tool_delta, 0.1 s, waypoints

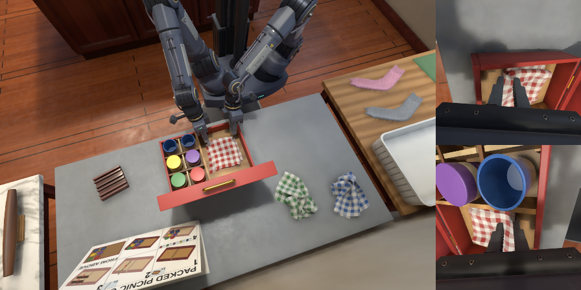R -67 862 385, 25 91 -34, -27 40 87, 16. L 52 861 421, 3 91 -41, 28 -40 -87, 16. Base. Camera 1730, -2 93 38, 100 2 0

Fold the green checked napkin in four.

R495494491499500500500 L505507487505500494500 B500500500
